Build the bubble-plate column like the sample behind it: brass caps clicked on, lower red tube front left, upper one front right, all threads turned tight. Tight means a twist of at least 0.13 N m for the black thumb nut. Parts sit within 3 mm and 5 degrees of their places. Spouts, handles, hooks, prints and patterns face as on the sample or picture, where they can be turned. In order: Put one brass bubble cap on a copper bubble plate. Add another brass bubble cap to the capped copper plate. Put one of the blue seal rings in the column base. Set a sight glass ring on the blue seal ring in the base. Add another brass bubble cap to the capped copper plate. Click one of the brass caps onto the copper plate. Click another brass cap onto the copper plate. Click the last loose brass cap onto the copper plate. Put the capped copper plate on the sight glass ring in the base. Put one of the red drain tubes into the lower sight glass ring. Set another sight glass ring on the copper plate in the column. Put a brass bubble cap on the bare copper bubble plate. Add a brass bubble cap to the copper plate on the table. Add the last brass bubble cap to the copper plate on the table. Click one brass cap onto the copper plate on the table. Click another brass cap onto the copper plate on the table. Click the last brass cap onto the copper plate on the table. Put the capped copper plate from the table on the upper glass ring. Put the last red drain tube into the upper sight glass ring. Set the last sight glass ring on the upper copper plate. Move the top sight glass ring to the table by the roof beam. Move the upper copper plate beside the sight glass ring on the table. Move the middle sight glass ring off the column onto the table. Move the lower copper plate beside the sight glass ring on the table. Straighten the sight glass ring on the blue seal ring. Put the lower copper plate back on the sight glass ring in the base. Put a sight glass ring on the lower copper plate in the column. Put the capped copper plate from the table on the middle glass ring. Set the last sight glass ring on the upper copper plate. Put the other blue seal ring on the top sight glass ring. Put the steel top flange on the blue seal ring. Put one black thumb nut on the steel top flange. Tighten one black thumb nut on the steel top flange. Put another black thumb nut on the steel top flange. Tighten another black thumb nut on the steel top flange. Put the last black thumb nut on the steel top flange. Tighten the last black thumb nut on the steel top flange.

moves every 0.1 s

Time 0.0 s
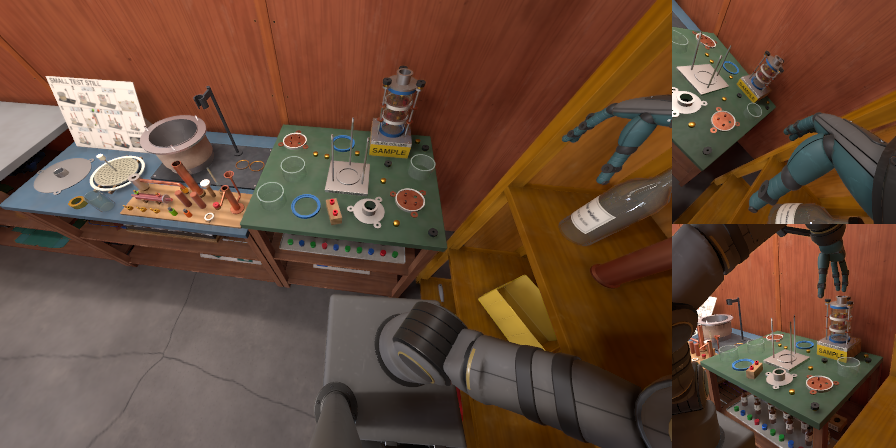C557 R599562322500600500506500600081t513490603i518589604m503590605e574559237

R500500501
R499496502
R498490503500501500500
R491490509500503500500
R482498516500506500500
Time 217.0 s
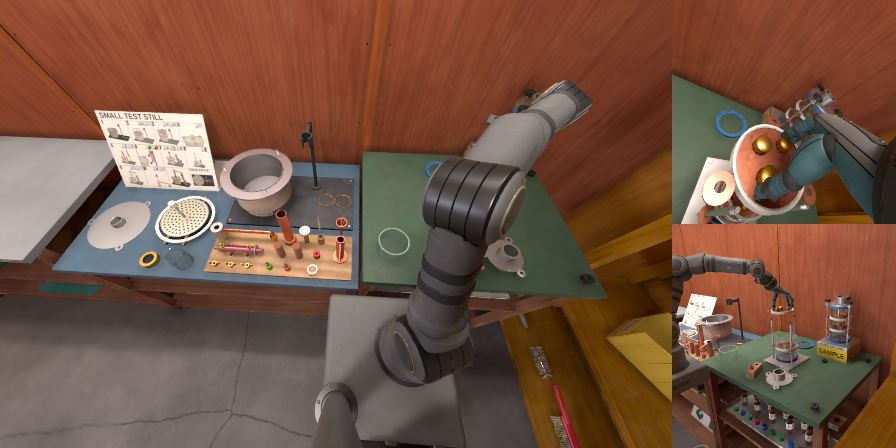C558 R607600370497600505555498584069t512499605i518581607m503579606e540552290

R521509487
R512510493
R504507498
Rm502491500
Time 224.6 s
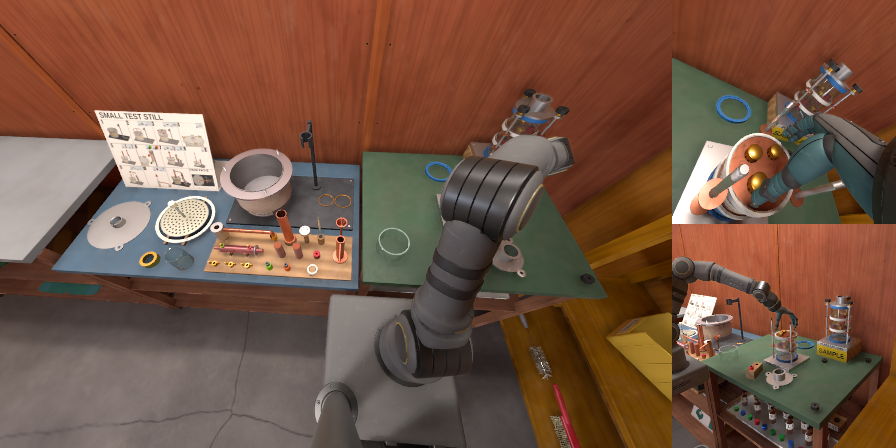C558 R614622365492599509554496584079t513493604i518585605m503584606e546553293

R500485497t500509500i500490500m500491500
R497483488500497499500t500512500i500488500m500489500
R495489475499495498500t500511500i500489500m500489500
R492499460498492498500t500509500i500495500m500495500
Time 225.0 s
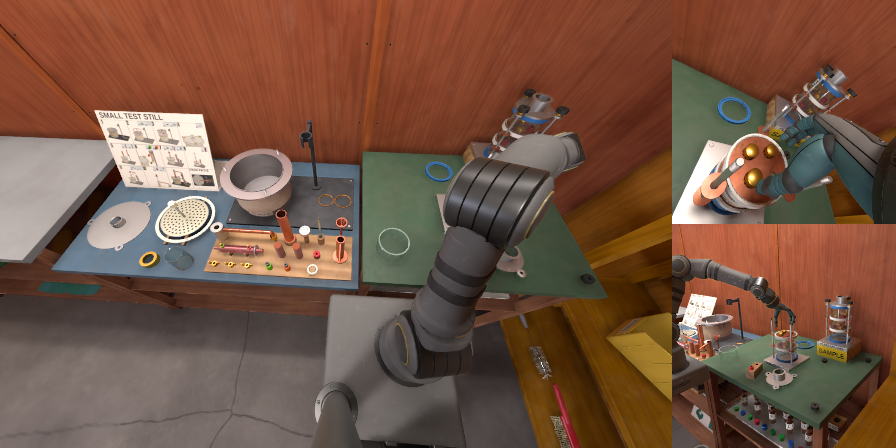C557 R612616363493599509552496586059t513503605i518574605m503575606e545550288

R489509449497490498500t500504500i500496500m500495500
R488518443497489498500t500501500i500499500m500499500
R488525442497489498500t500505500i500495500m500497500
R488529443497488498500t500501500i500499500m500499500
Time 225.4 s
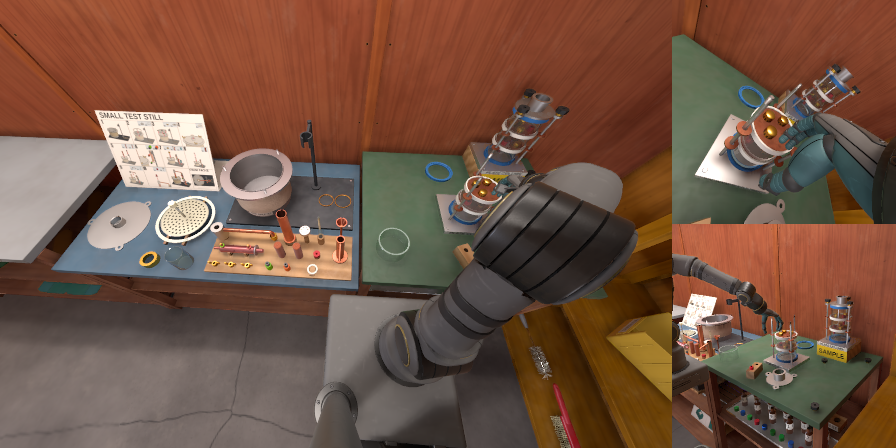C558 R609622343496600505540497592048t513509605i518569605m503570606e547545272

R489532444497488498500t500507499i500495499m500497499
R490534447497489498500t500499500i500501500m500499500
R491535452498491498500e505500476
R492533461498492498500t500497500e504501488
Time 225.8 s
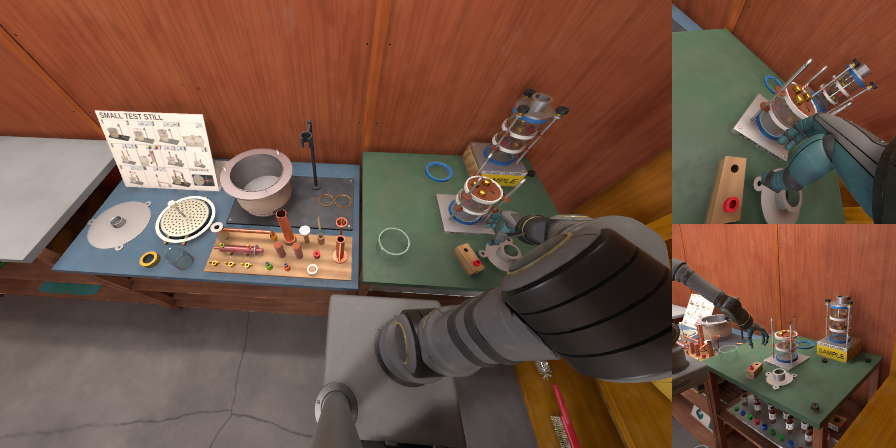C558 R606634324498600502527498596044t513512605i518567605m503568605e548544260

R494529470498493498500e502501502
R497524481498495499500
R499518490
R500511497
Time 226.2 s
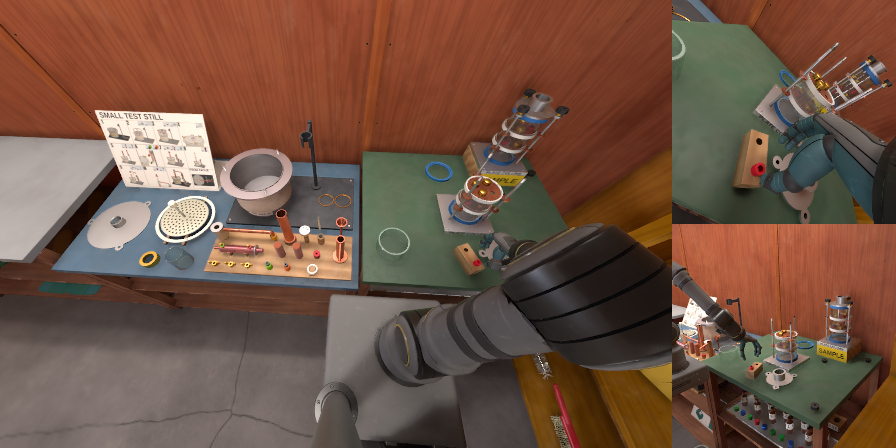C558 R604643315499600501521499598046t513510604i518568605m503568606e549544263

hold
R501501501500500499500
hold
R500499501
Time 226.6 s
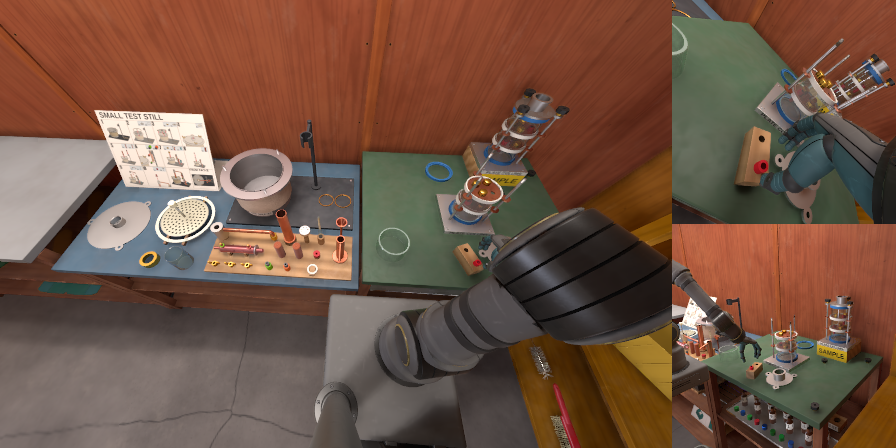C558 R604644315500600501520499598046t513510604i518568605m503568606e548544265

hold
hold
hold
R500508501t500503500i500497500m500497500
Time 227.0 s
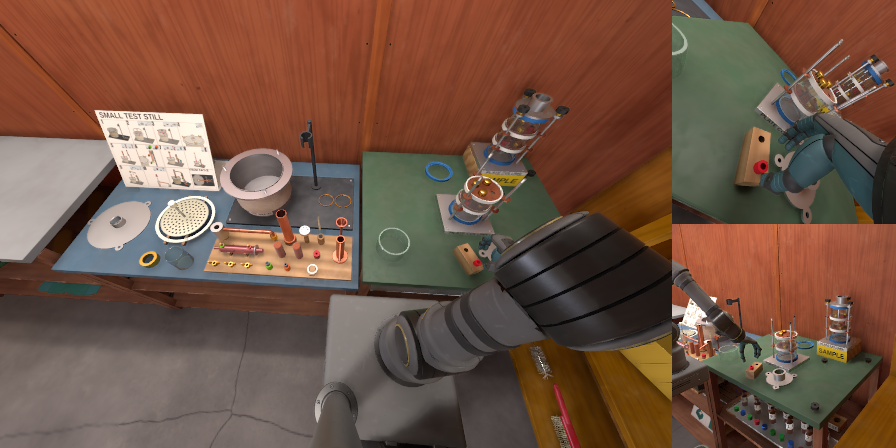C558 R604644315500600501521499598046t513510604i518568605m503568606e549544265

R501517500499500501500t500506500i500495500m500495500e497506542
R501524501i500495500m500494500e499510552
R501524501t500505500i500495500m500494500e503512545
R501520500t500504500i500495500m500494500
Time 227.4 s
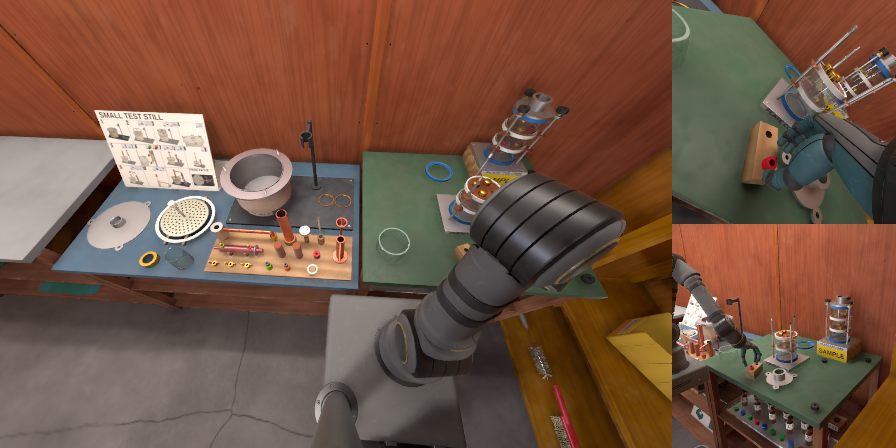C558 R604650315499600500520500598035t513516604i518563605m503562606e548547279

R501515499t500504500i500495500m500494500
R500509500t500504500i500495500m500494500
Rt500504500i500495500m500494500
Rt500504500i500495500m500494500
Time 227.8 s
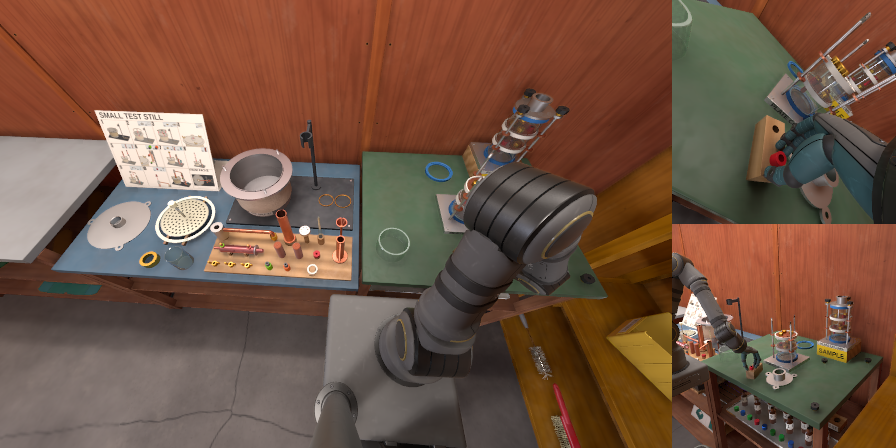C558 R604655315499600500521500598024t513520605i518557605m503555605e550549285

R500500500t500504500i500495500m500494500
Rt500505500i500495500m500494500
Rt500505500i500494500m500494500
Rt500499500i500494500m500494500
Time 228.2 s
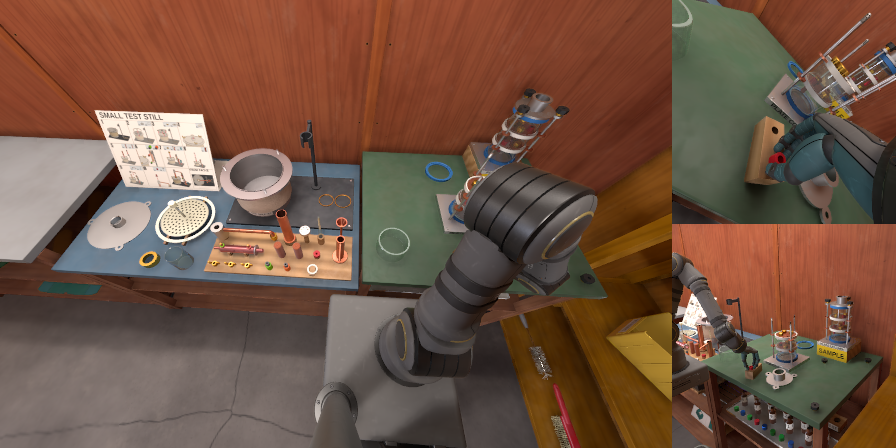C558 R604655315499600500521500598015t513523605i518552606m503549606e550549285

Ri500494500m500499500
Ri500494499
Rt500504499m500498499
Rt500509498i500498499m500497499
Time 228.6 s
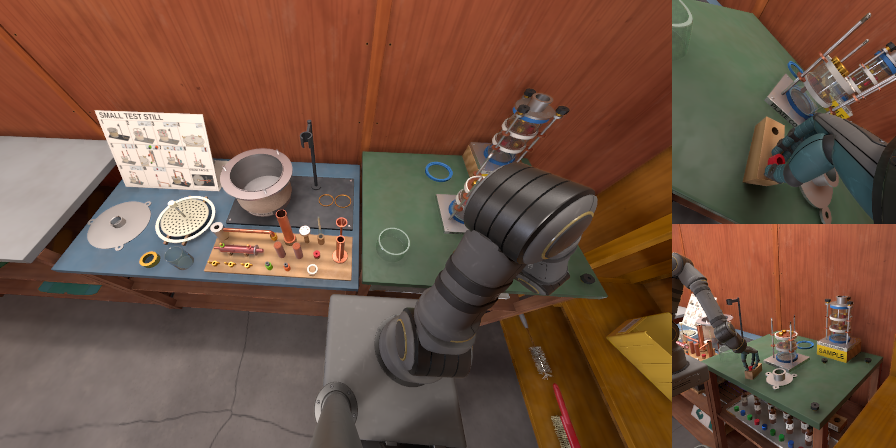C558 R604655315499600500521500598012t513521605i518545605m503547606e550549285

Rt500511498i500498499m501496499
hold
Rt500508498i499496498
Rm500496498
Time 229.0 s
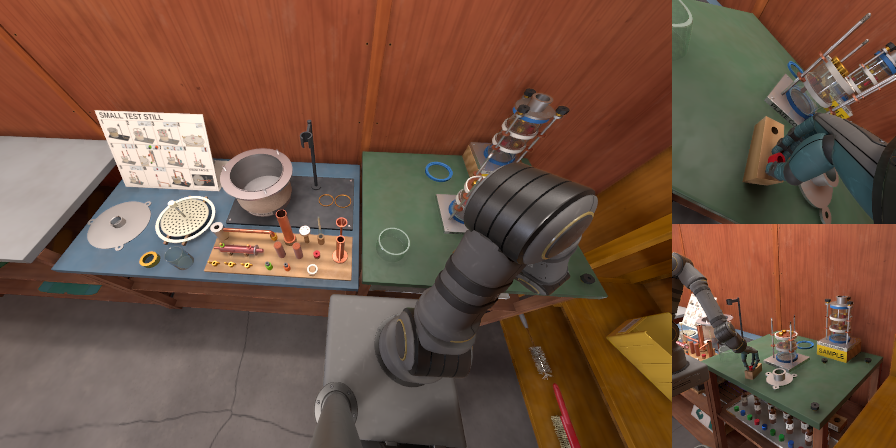C558 R604655315500600500521500598010t513524605i518546606m504547606e550549284

hold
hold
R500492501
R500482501
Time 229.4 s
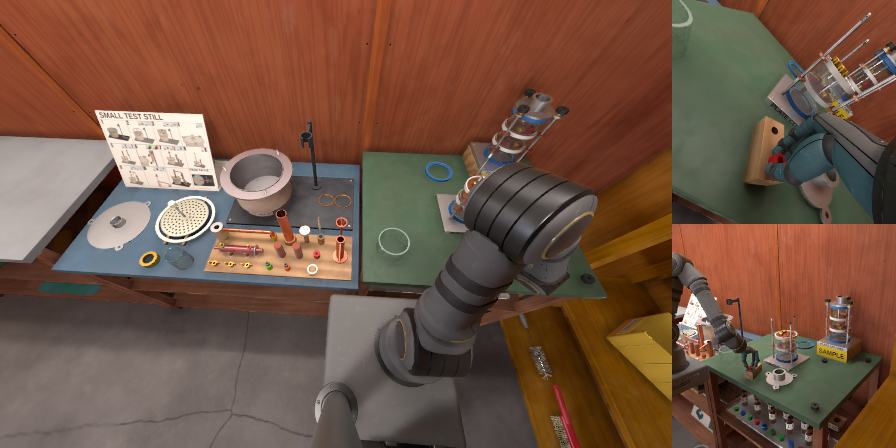C558 R604655315499600500521500598010t513523604i517546605m503546606e550549284

R500473501
R500469502500501500500
R499466511499506501500e504490426
R499461522500511500500e505496429
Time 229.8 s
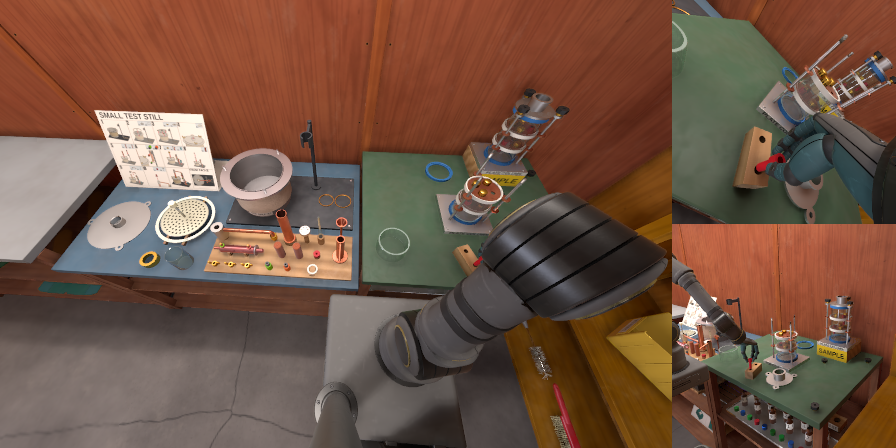C558 R603644315499600499522501598010t513524604i517546605m503546606e548544266

R503456535500515499500e501499456
R507453543501515499500
R509455548500513500500
R511458550500512500500
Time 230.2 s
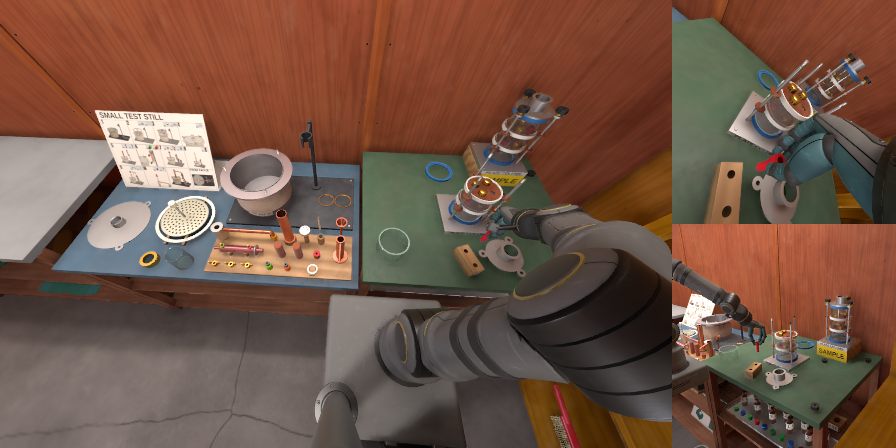C558 R605628329500600500538500592010t513524604i517546605m503546606e548544257

R513461550500510500500
R516462550500509500500
R519466549500508500500t500509498
R522471547501508500500t500508498
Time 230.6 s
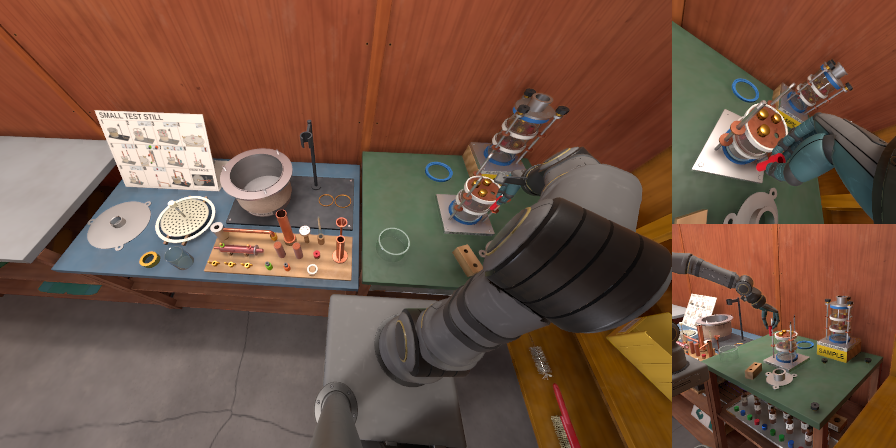C558 R610616344500600499548501588010t513524604i517546605m503546606e547545270

R522482542501507500500t500509498
R520494535501507500500t500510498i500495498m500495498
R516509525500506500500t500511497
R512520517
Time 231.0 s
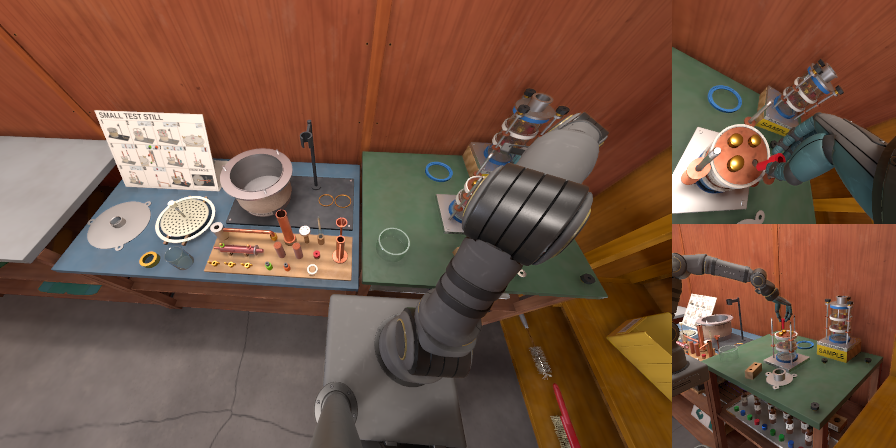C558 R617610359499600499555501583010t513524605i518546605m503546606e549550285

R507522508500503500500t500509498
R503518504t499507498i499496499m501496498
R501510501
R500505500501500499500
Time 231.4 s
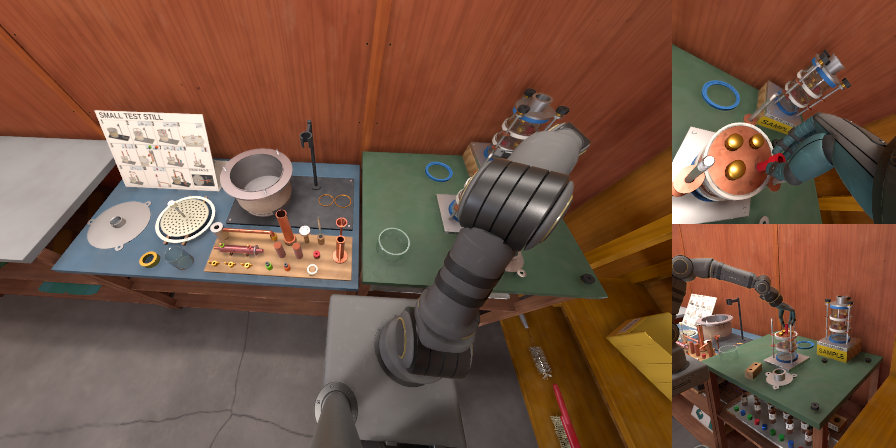C558 R620617362499600499558501581010t513524604i518546605m503546606e550552289

hold
hold
hold
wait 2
R502503503499500500500
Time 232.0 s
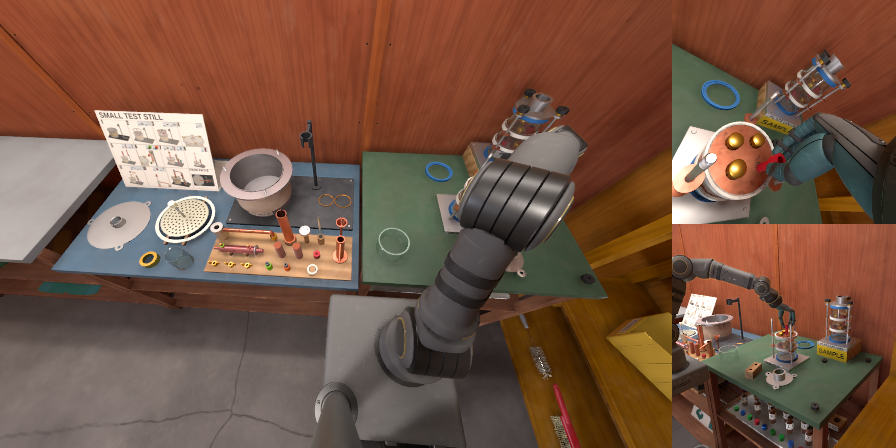C558 R620618362500600500558500581010t513524604i517546605m503546606e550551289

R504506504499500499500
R504510504
R502513502
R500516501
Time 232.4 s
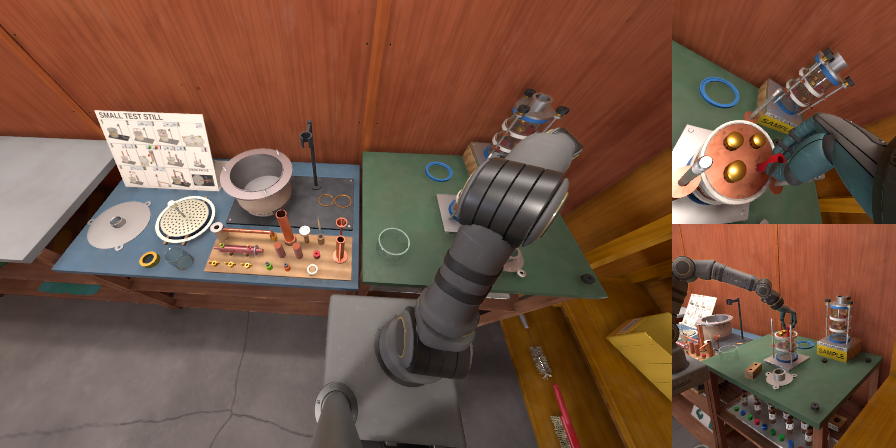C558 R621621363501600499558500581010t513524604i517546605m503546606e551553291

R500519500
R500518500
R500514500
R500509500
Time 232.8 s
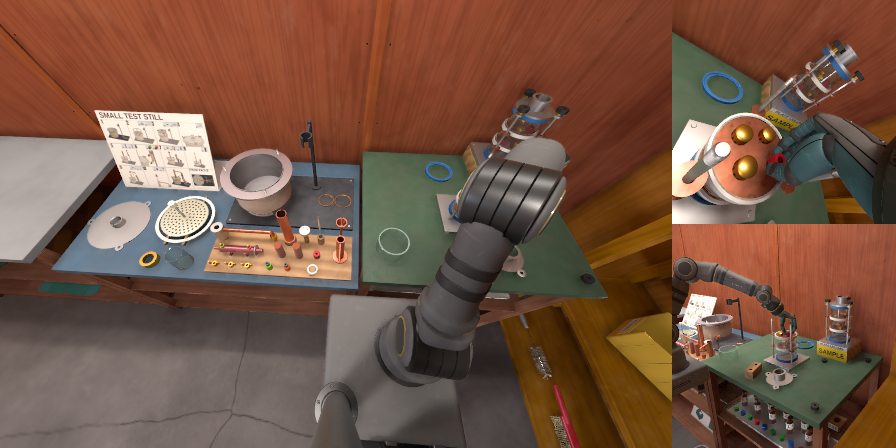C558 R621627363501600499558500581010t513524604i517546605m503546606e552554292

hold
hold
hold
Rt500506499i500497499m500497499
Rt500502500i500499500m500499500
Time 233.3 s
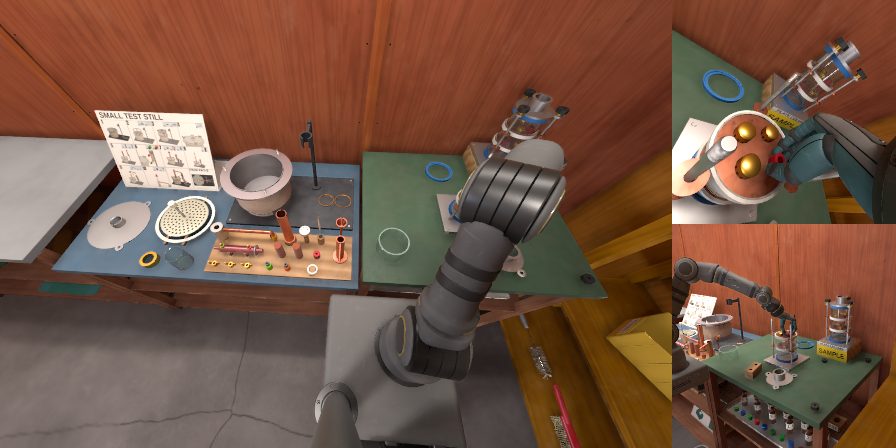C558 R621628363501600499558500581010t513524604i517546605m503546606e552554292

Rt500499500i500501500m500501500
Rt500499500i500501500m500501500
R500499500t500498500i500502500m500502500
R500497500t500498500i500503500m500503500
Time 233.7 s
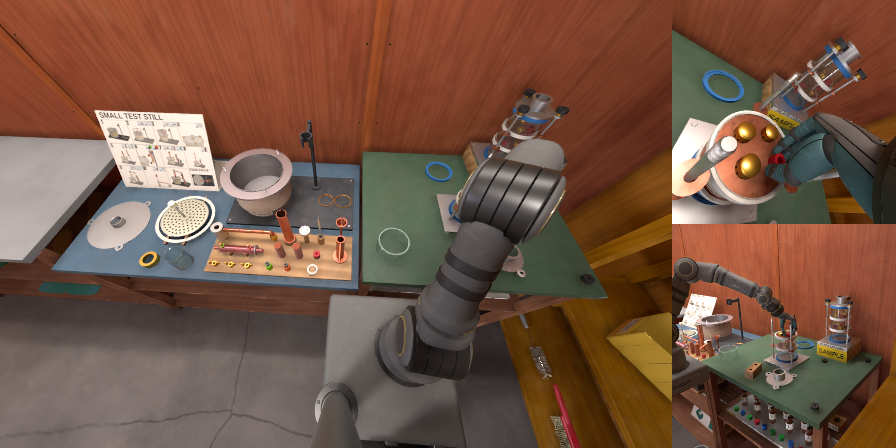C558 R621628363501600499558500581014t513522605i518548606m503548606e552554292

R500493500t500495499i500508499m500508499
R500488500t500495500i500510500m500510499
R501487500t500498500i500508500
R501488500t500502500
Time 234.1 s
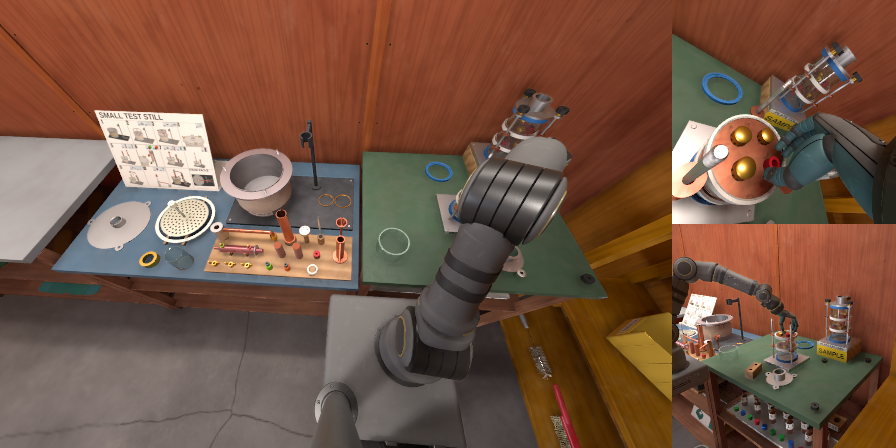C558 R620625363501600499558500581027t513517605i518557605m503557605e551553291

R501493500m501501500
Rt500503500
hold
hold
R500491500t500494500i500506500m500506500
